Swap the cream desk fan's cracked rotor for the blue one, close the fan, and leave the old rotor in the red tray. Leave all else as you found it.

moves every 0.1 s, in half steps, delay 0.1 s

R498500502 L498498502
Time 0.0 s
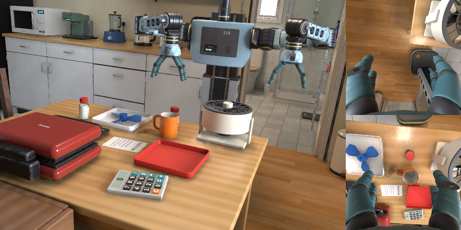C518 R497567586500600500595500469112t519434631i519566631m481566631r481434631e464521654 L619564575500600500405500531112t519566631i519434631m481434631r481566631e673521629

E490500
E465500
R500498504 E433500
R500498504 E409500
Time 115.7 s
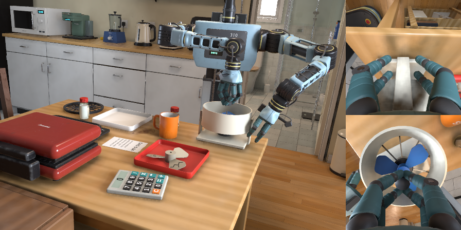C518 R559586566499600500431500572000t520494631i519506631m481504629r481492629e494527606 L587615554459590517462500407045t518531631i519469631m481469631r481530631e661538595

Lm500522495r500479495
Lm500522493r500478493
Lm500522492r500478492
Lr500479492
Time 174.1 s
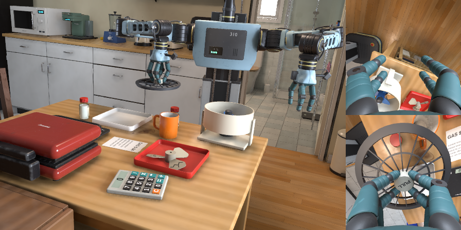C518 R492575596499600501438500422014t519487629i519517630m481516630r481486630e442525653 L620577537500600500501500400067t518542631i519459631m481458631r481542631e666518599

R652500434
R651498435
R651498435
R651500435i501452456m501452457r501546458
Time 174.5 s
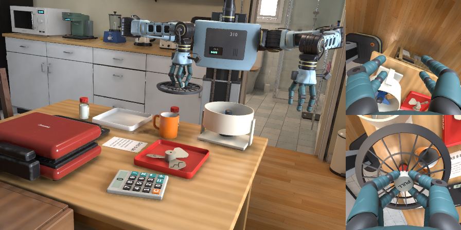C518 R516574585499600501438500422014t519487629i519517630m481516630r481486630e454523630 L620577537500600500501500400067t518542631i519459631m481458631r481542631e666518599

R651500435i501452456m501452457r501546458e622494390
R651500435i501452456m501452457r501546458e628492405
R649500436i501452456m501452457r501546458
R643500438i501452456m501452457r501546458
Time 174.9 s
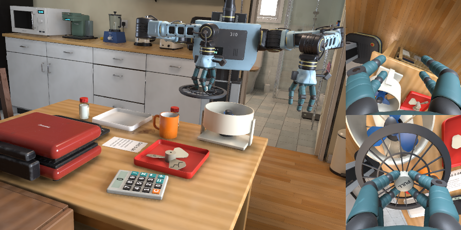C518 R539575574499600501438500422014t519487629i519517630m481516630r481486630e475522614 L620577537500600500501500400067t518542631i519459631m481458631r481542631e666518599

R634500442i501452456m501452457r501546458
R611500453i501452456m501452457r501546458
R583500466i501452456m501452457r501546458
R551500482t498532480i501452456m501452456r501546457
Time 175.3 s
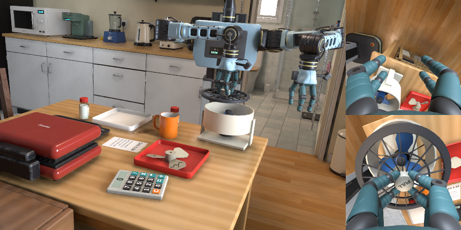C518 R558575565499600501438500422014t519487629i519517630m481516630r481486630e494522606 L620577537500600500501500400067t518542631i519459631m481458631r481542631e666518599

Ri501452456m501452456r501546457
Ri501452456m501452456r501546457
Ri501452456m501452456r501546457
Ri501452456m501452456r501546457
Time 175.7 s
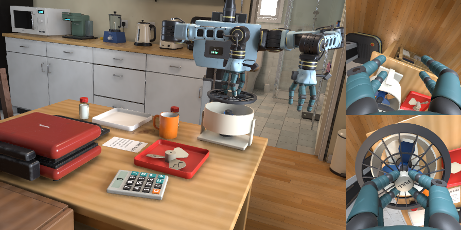C518 R562575564500600500438500422014t519486629i519516630m481516630r481486630e497522606 L620577537500600500501500400067t518542631i519459631m481458631r481542631e666518599

Ri501452456m501452456r501546457
Ri501452456m501452456r501546457
Ri501452456m501452457r501546458
R494498502i501452456m501452457r501546458
Ri501452456m501452457r501546458
Ri501452456m501452456r501546457
R497498503i501452456m501452457r502546458
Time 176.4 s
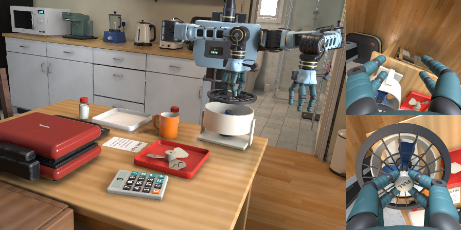C518 R561575564500600500438500422014t519486629i519516630m481516630r481486630e497523606 L620577537500600500501500400067t518542631i519459631m481458631r481542631e666518599

Ri501452456m501452456r502546458
Rt498531481i501452456m501452456r502546458
Ri501452456m502452456r502546458
R499506503498500501500i502452456m502452456r502546458
R498522501494500500500i502452456m502452456r502546458
R500536500489500500500i502452456m502452456r502546458e496508500
R499546498488500498500i502452456m502452456r502546458
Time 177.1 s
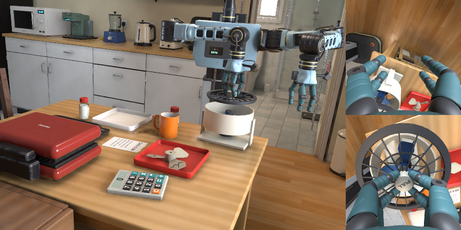C518 R561577564499600498438498422014t519486629i519516630m481516630r481486630e496523606 L620577537499600500501500400067t518542631i519459631m481458631r481542631e666518599

R500546500490500497500i502452456m502452456r502546458
R499538503492500497500i502452456m502452456r502546458
R497526508i502452456m502452456r502546458
R494516511i502452456m502452456r502546458
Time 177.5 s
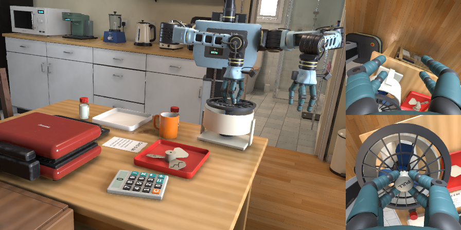C518 R562584563500600493438495422014t519486629i519516630m481516630r481486630e495526606 L620577537499600500501500400067t518542631i519459631m481458631r481542631e666518599

R491508515i502452456m502452456r502546458
R492506516i502452456m502452456r502546458
R493504514503500501500i502452456m502452456r502546458
R496504510505500502500i502452456m502452456r502546458
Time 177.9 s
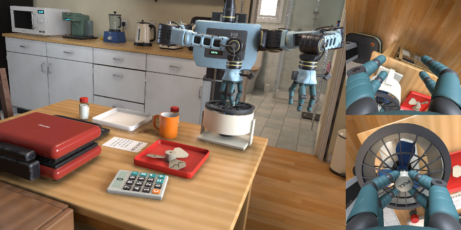C518 R561586565501600492438495422014t519486629i519516630m481516630r481486630e493526606 L620577537499600500501500400067t518542631i519459631m481458631r481542631e666518599

R498506505508500503500i502452456m502452456r502546458
R498510505510500504500i502452456m502452456r502546458
R499512503510500504500i502452456m502452456r502546458
R499516503i502452456m502452456r502546458
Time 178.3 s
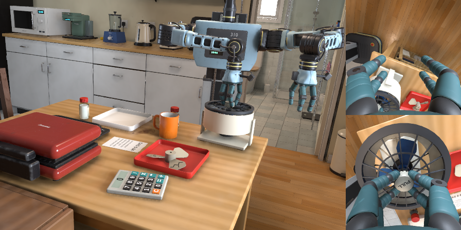C518 R561587565499600496438497422014t519486629i519517630m481516630r481486630e495527606 L620577537499600500501500400067t518542631i519459631m481458631r481542631e666518599

R497518503i502452456m502452456r502546458
R497522503i502452456m502452456r502546458
R497526503i502452456m502452456r502546458
R497530503t500533477i500452458m500452458
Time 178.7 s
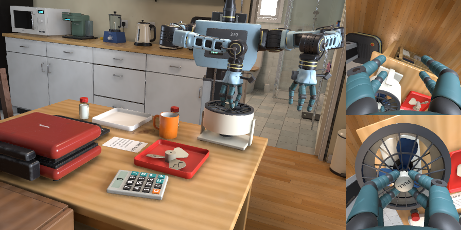C518 R561588565498600498438498422014t519486629i519516630m481516630r481486630e496528606 L620577538499600500501500400067t518542631i519459631m481458631r481542631e666518599

hold
R497528503
R497524503
R498512505
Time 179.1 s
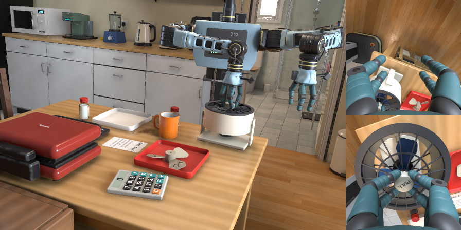C518 R561588565498600498438497422010t521489628i519516630m481516630r481486630e497528606 L620577538499600500501500400067t518542631i519459631m481458631r481542631e666518599

R498504505t497530480m500453459
R498496505
R498492505
R498492505
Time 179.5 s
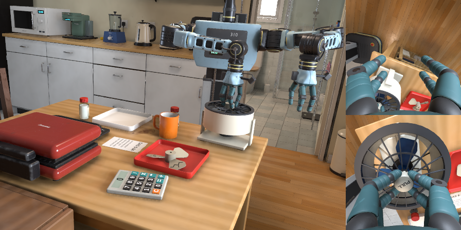C518 R561588565497600499438497422010t521490628i519516630m481516630r481486630e497528606 L620578537500600500501500400067t518542631i519459631m481458631r481542631e666518599

hold
R498492505
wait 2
Rt497527483i500455465m500456465r500544464
R498490505t498506497i500478489m500478489r500522489
R498488505t498474505i500518503m500518503r500481503
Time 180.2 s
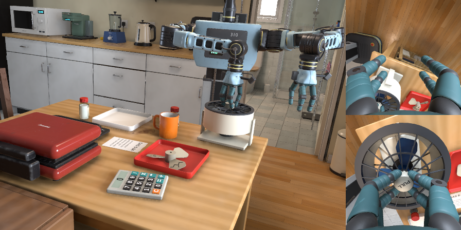C518 R561588565498600499438498422011t521489628i519516630m481516630r481486630e496528606 L620577537499600500501500400067t518542631i519459631m481458631r481542631e666518599

R498482505t498459503i500537501m500536501r500462501
R496464506t498456500i500542500m500542500r500458499
R490450508t499477498i500528498m500527498r500472498e491470504
R470430521t499494498i500510498m500510498r500490498e467462509
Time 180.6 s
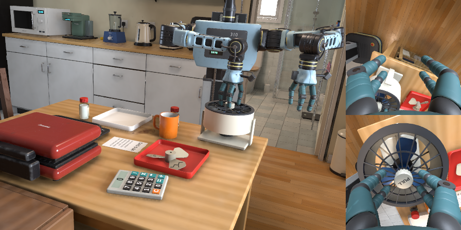C518 R560584566498600499438498422086t519447631i519549632m481549632r481451632e496526606 L620577538500600500501500400067t518542631i519459631m481458631r481542631e666518599

R446420541t499502500i500501500r500499500
R417422562i500498500m500499500
R399430575502500499500
R392440580i500499500
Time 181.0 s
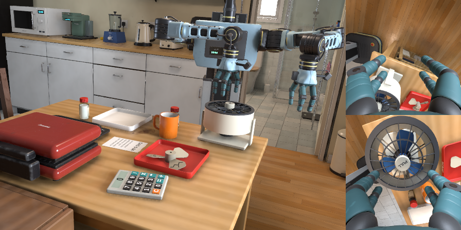C518 R552572572498600498438498422091t518447631i519554631m481554631r481446631e483520610 L620577537499600500501500400067t518542631i519459631m481458631r481542631e666518599

R396448579504500499500
R413458568504500499500e414486554
R431468554
R458480534
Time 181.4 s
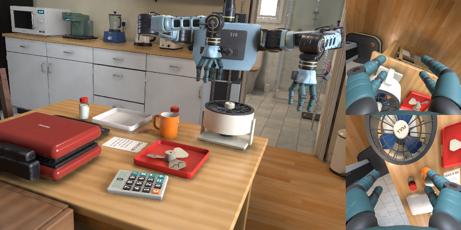C518 R536564583500600499438499421090t518447631i519553631m481553631r481446631e467517619 L620577537499600500501500400067t518542631i519459631m481458631r481542631e666518599

R477490518
hold
R497498503
hold
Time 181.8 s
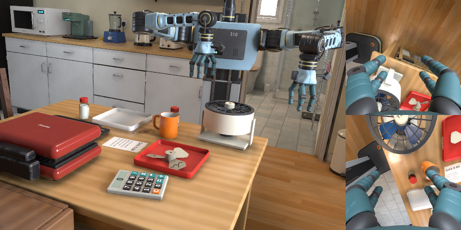C518 R532562586500600500438500422090t518447631i519553631m481553631r481446631e465517621 L620577537500600500501500400067t518542631i519459631m481458631r481542631e666518599

hold
hold
hold
hold
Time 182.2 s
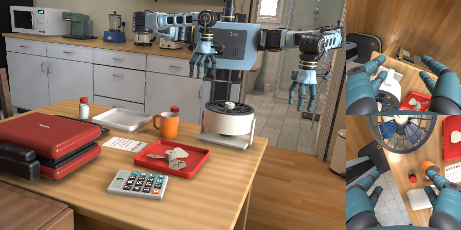C518 R532562586500600500438500422090t518447631i519553631m481553631r481446631e465517621 L620577537500600500501500400067t518542631i519459631m481458631r481542631e666518599

hold
hold
hold
hold
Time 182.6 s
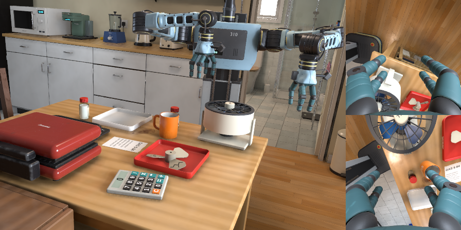C518 R532562586500600500438500422090t518447631i519553631m481553631r481446631e465517621 L620577537500600500501500400067t518542631i519459631m481458631r481542631e666518599

done
